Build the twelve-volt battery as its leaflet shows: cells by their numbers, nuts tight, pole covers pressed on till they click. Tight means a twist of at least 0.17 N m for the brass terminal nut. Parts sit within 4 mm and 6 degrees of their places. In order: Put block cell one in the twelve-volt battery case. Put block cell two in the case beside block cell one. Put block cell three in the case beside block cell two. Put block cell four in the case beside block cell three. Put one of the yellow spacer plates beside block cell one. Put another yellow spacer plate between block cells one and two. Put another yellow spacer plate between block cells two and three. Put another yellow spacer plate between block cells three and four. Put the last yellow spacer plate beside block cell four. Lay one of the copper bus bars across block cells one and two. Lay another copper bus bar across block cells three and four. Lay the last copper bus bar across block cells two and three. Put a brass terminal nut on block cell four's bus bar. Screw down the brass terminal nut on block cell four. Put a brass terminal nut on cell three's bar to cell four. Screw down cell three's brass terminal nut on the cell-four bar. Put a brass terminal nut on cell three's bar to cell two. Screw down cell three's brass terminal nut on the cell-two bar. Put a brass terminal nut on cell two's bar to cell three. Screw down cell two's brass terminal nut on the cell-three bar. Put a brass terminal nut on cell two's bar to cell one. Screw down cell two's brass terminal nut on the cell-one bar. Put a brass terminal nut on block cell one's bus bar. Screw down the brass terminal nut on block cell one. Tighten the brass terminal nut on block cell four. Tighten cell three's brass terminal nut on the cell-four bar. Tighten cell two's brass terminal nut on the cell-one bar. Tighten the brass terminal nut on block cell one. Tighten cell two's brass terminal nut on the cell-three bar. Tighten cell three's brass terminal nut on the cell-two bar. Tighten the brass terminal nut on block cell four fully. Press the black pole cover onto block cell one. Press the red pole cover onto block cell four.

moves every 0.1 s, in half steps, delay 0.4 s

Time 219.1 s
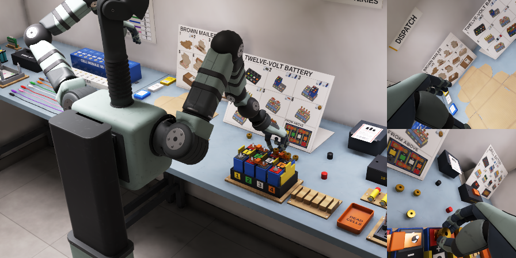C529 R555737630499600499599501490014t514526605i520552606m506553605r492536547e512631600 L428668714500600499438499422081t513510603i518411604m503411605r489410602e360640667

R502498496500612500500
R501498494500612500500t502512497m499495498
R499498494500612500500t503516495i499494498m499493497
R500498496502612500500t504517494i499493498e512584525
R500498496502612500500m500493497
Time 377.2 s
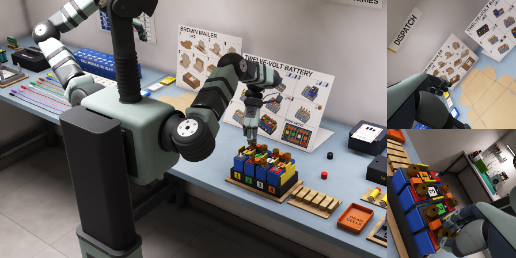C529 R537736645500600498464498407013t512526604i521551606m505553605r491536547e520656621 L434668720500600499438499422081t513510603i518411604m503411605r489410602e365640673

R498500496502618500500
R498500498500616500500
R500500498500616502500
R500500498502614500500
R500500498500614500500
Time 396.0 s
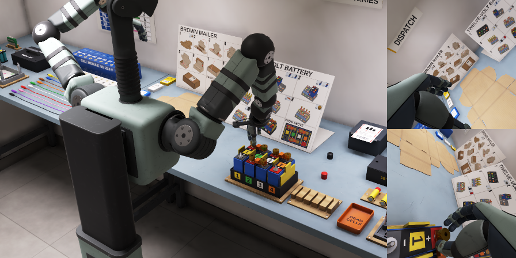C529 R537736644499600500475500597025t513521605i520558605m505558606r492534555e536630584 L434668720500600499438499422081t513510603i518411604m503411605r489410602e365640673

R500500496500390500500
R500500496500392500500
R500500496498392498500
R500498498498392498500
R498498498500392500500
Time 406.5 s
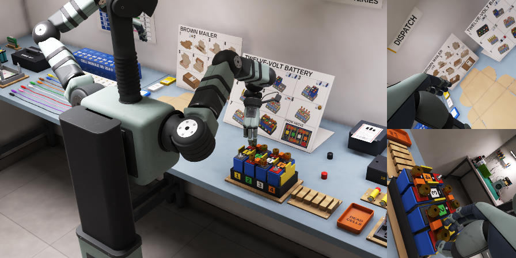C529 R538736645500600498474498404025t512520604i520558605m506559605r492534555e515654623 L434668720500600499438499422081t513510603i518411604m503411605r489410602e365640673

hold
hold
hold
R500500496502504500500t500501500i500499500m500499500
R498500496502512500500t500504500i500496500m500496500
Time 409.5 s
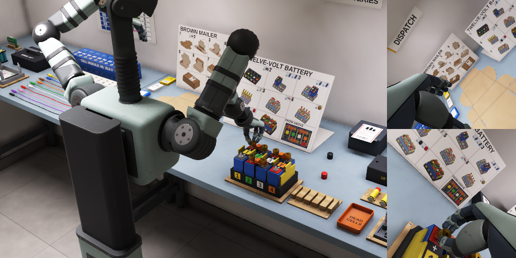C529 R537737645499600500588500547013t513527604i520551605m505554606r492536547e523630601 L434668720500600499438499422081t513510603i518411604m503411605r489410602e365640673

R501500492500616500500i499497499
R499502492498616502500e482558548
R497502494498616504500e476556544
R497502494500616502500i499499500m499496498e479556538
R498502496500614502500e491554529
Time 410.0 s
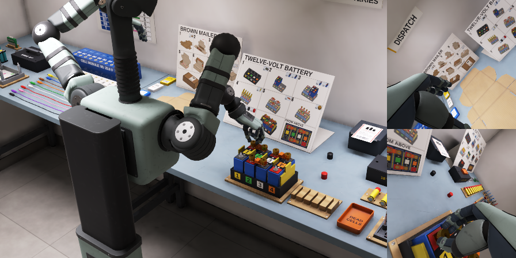C529 R538737645501600500591499458013t513526604i520550605m506553605r492536547e514637613 L434668720500600499438499422081t513510603i518411604m503411605r489410602e365640673

R498502496500614504500t500510497i500499500e510550519
R498502498502612504500t501511497e538540503
R498502496502614502500t501510497e567530484
R498502496500614502500t501510497i499497499m500494498e593520461
R498502496500604502500t502511497m500493498e605516442
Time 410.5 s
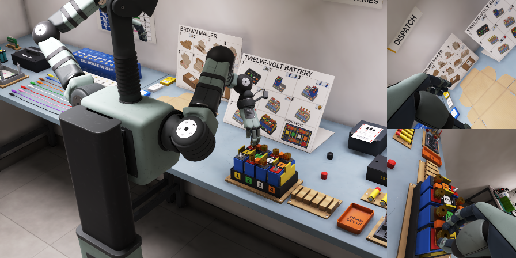C529 R538736645501600499507499400014t512525604i519550605m505553605r492536547e510650623 L434668720500600499438499422081t513510603i518411604m503411605r489410602e365640673

R500498496500568502500
Rt504511497
Rt506511497m500492497
hold
Rt507509498m500493497
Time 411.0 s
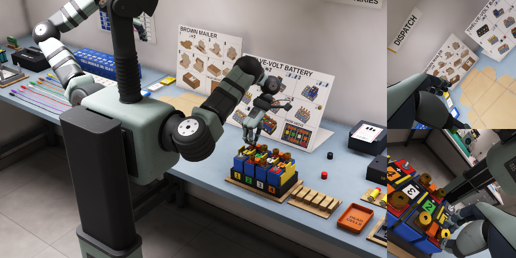C529 R538737645499600499420499439013t509526604i520551605m505554606r492536547e530657615 L434668720500600499438499422081t513510603i518411604m503411605r489410602e365640673

hold
Re493512511
Rt504507498i499498499m499495498
Rt501502500i500499500m500498500
Rt499500500i500501500m500501500
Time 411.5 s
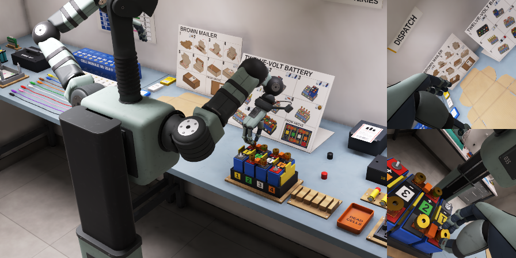C529 R538736645499600499418499443013t510526604i520551605m506554606r492536547e533657613 L434668720500600499438499422081t513510603i518411604m503411605r489410602e365640673

Rt499499500
Rt500499500i500501500m500501500
Rt500499500i500501500m500501500
Rt500497500i500503500m500503500
Rt501492500i500508500m500507500r500499502
Rt502493500i499509500m500505500r500499504
Rt502496500i499506500r500499504
Rt502499500i499502500m500500499r500499505
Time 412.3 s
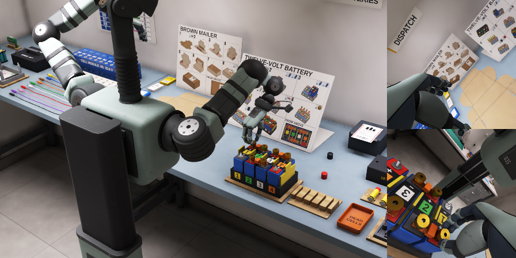C529 R537736645499600499418499443017t510524604i521553605m505556606r492536547e533659614 L434668720500600499438499422081t513510603i518411604m503411605r489410602e365640673

Rr500499504
R500496496i500499500r500499504
R502476496500496500500
R503458494500486500500e470460505
R509456487502454498500
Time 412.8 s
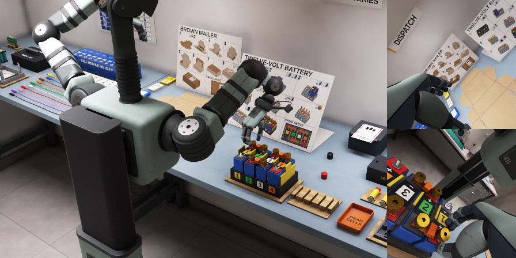C529 R537737645499600499418499443030t512518604i520561605m505561605r492534552e533659614 L434668720500600499438499422081t513510603i518411604m503411605r489410602e365640673

R514466481500422498500
R520476478500406500500
R524482478500400500500
R526486478500398500500
R526490476500400498500
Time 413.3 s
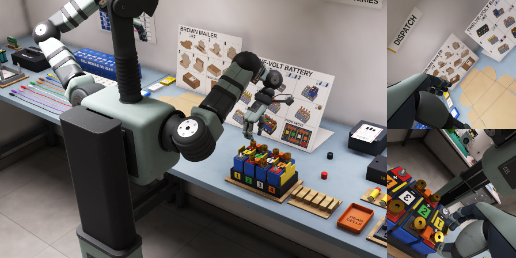C529 R539729643500600500434500425030t512518604i520560605m505561605r492534555e521648617 L434668720500600499438499422081t513510603i518411604m503411605r489410602e365640673

R524494476500400500500e462456481
R522494478500398500500e487456469
R524494478500400498500e498452458
R524496478500398498500
R524498478500398500500
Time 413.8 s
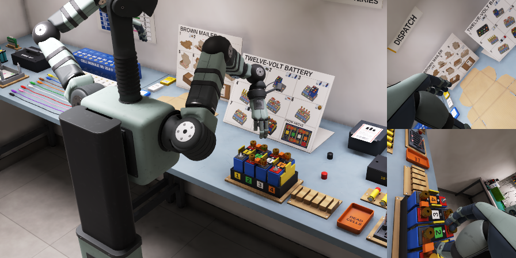C529 R546725638500600499520499402030t512518604i520560605m505561605r492534555e505636616 L434668720500600499438499422081t513510603i518411604m503411605r489410602e365640673

R524498478500398500500
R524500478502400500500
R524502480502400500500
R524502480502400500500
R522504480500402500500e573484415
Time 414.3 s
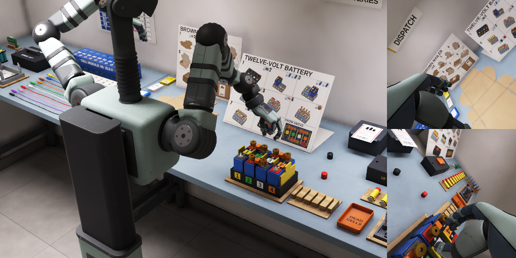C529 R552725632500600499591500459030t512518604i520560605m505561605r492534555e504623603 L434668720500600499438499422081t513510603i518411604m503411605r489410602e365640673

R522506478500406498500e563492424
R522508480502410498500e549502445
R520510480500408500500e551514463
R520512482500402500500e572530455
R520518482502412498500e578538455
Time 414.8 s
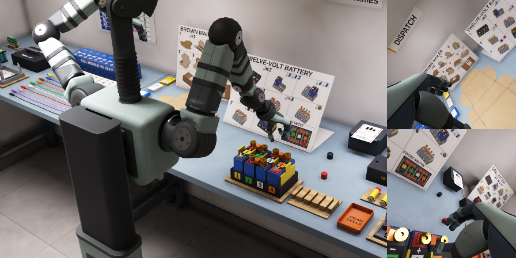C529 R557725628499600500592501540030t512518604i520560605m505561605r492534555e515617587 L434668720500600499438499422081t513510603i518411604m503411605r489410602e365640673

R517526484502434498500
R509522489502460500500
R502508496500484500500
R496500498
hold
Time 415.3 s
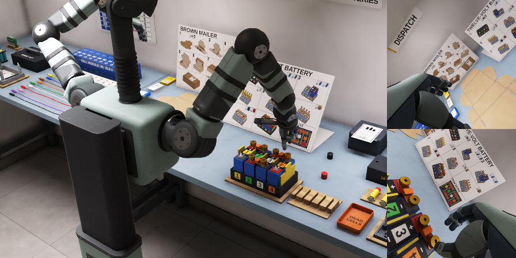C529 R563730623499600501526500597030t512518604i520560605m505561605r492534555e534624572 L434668720500600499438499422081t513510603i518411604m503411605r489410602e365640673

hold
hold
hold
R502498500
hold
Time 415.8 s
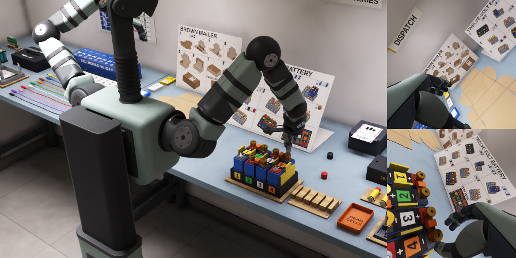C529 R563732622499600501514500599030t512518604i520560605m505561605r492534555e536626572 L434668720500600499438499422081t513510603i518411604m503411605r489410602e365640673

hold
hold
R500500498t500499501i500502501m500499500
Rt500493501i499510502m499491495
Rt500483501i496520501m499480481
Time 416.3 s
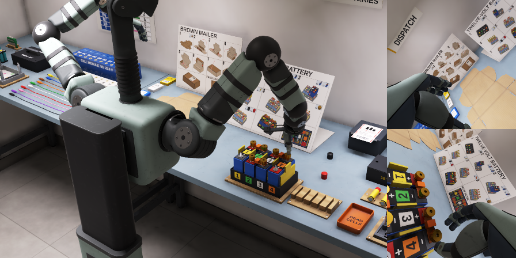C529 R564732623499600501514500599030t512518604i520560605m505561605r492534555e536626572 L434668720500600499438499422081t513510603i518411604m503411605r489410602e365640673

Rt500476499i496524499m500477465
Rt500478498i495519497m499485466
Rm501495477
Ri497504498m501499492
Rm501500496
hold
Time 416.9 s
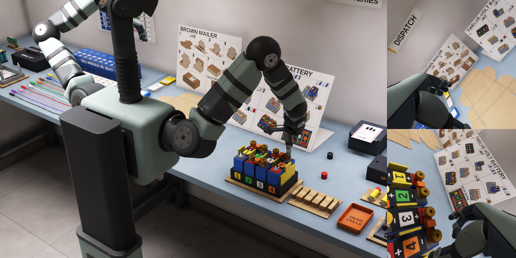C529 R564732623499600501514500599052t512496605i516585605m504537573r492534555e536626572 L434668720500600499438499422081t513510603i518411604m503411605r489410602e365640673

hold
hold
hold
hold
hold
hold
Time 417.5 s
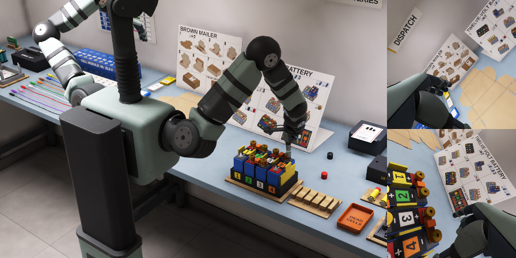C529 R564732623499600501514500599060t512490603i513589603m506536563r492534555e536626572 L434668720500600499438499422081t513510603i518411604m503411605r489410602e365640673

Rt501506501i500491502
Rt501510501i500488502
Rt500512501i499486501
Rt500512500i500488500
Rt500511500i500489500
Rt500512500i500489500
Rt500512500
Rt500510500i500495500
Rt500502500i500496500
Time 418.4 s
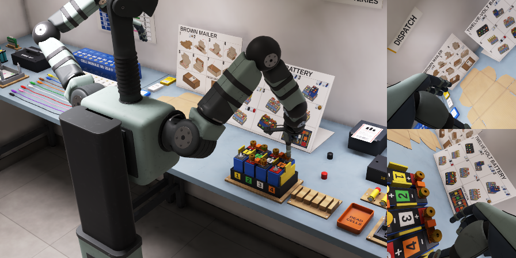C529 R564732623499600501514500599035t513505604i513571605m506536563r492534555e536626572 L434668720500600499438499422081t513510603i518411604m503411605r489410602e365640673

Rt500502500
Rt500503499i500496499m500500499
Rt500499500i500500501
Rt500501500i500500501
Rt500508499i501492499m500500499r500500499
R500504498t500501500i500499499m500500501r500501500
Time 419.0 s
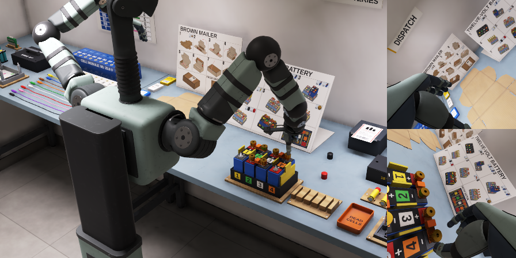C529 R564732623499600501514500599018t513517604i513561605m506536562r492534555e536626572 L434668720500600499438499422081t513510603i518411604m503411605r489410602e365640673

R498518498
R498530498r500500501
R500530498
R500524498
hold
R498502498
hold
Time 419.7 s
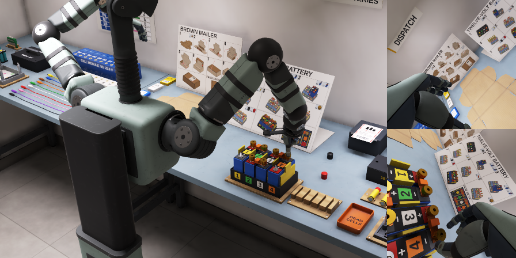C529 R564736623499600500514500599017t513519604i513560605m506536563r492534556e539629574 L434668720500600499438499422081t513510603i518411604m503411605r489410602e365640673

hold
hold
Rt500501500i500501500
Rt500504500i500497500
Rt500505500
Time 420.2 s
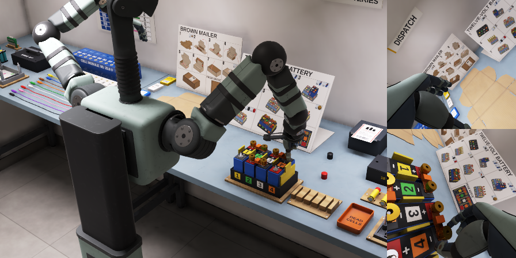C529 R564739623499600501514500599017t513518604i513560605m506536563r492534556e540630574 L434668720500600499438499422081t513510603i518411604m503411605r489410602e365640673

Rt500505500
Rt500504500i500496500
Rt500504500
Ri500497500
R500498500500504500500t500502499m500500499
R500498500500526500500t501510497i502490497m500500498r500500498
R498500498500550500500t502518494i503483494m500500497
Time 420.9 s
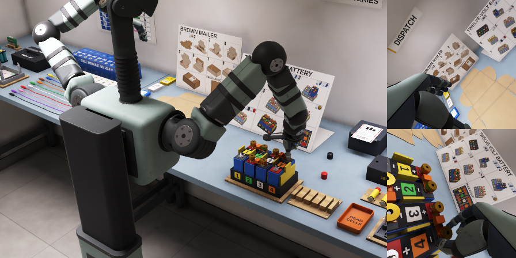C529 R564739623499600501514500599009t513524604i513556605m506536563r492534556e540630574 L434668720500600499438499422081t513510603i518411604m503411605r489410602e365640673

R498498498500562500500t502521492i503481493m500500497r500500497
R498498498500564500500m500500497
R498498500500564500500m500500497r500500498
R500498498500564500500t507520493i502482493r500500498
R500498498502566500500t509520493m500500497r500500498
